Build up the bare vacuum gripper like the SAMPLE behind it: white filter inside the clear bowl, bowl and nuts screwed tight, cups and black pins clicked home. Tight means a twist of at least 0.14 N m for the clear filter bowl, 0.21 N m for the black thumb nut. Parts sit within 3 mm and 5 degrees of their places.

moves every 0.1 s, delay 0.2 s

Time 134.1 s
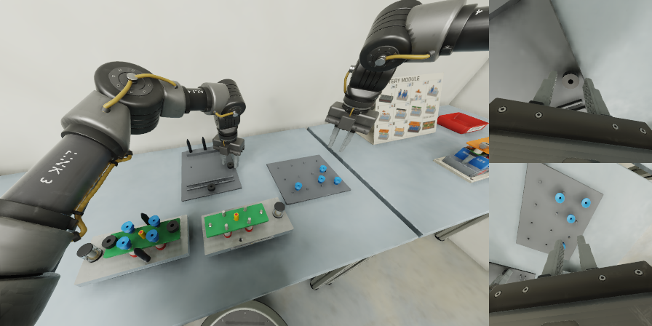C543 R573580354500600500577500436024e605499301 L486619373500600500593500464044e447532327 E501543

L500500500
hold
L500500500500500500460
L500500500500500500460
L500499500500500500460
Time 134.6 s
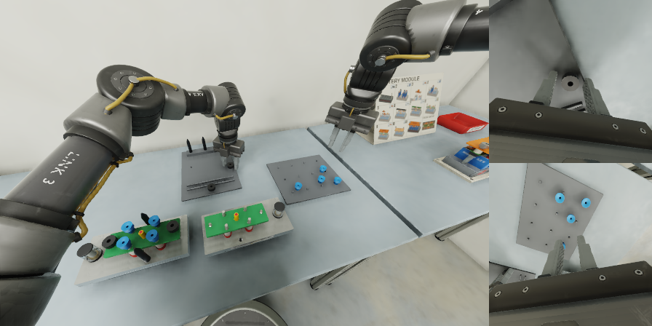C543 R573580354500600500577500436024e605499301 L486620373500600500593500464033e447532328 E501543

hold
L500498500
L500493500
L500486499
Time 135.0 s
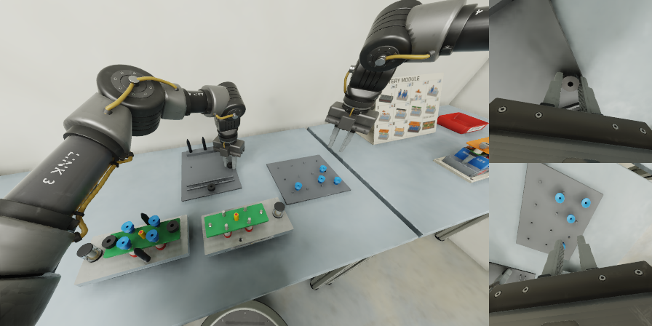C543 R573580354500600500577500436024e605499301 L486619373500600500593500464026e447532328 E501543

L502478494500498500500e498482495
L505474488500495500500
L510475475500489500500
L515479462500484500500e489478494
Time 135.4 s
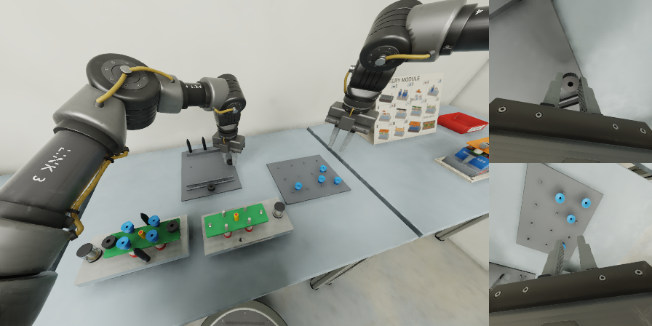C543 R573580354500600500577500436024e605499301 L487609370500600500595500469026e446526326 E501543

L518483455499482500500e491478493
L519485452499481500500e496477491
L519486452499481500500e499482492
L519485453499481500500e503482491
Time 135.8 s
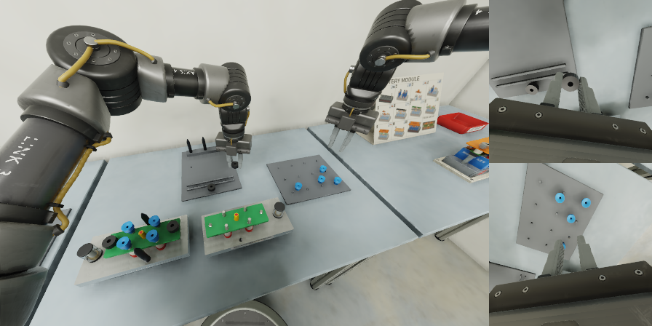C543 R573580354500600500577500436024e605499301 L494603354500600501600500492026e443517323 E501543

L520485453499481500500e506481490
L520485452499481500500e508484491
L520486452499481500500e509489493
L520486453499481500500e512490493
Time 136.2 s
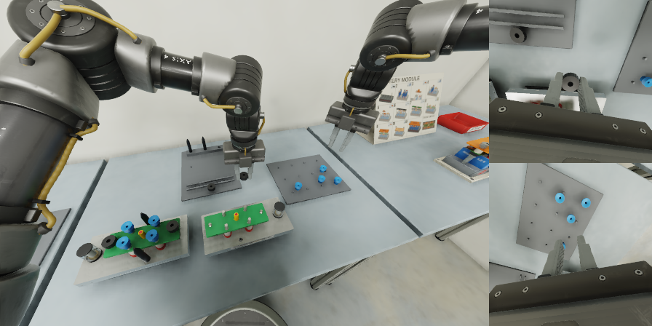C543 R573580354500600500577500436024e605499301 L502597334500600501598500519026e445509319 E501543

L519487454500481500500e516483488
L518491455500482500500e518485488
L513503467499487500500e515498496
L508514482499492500500e511509503
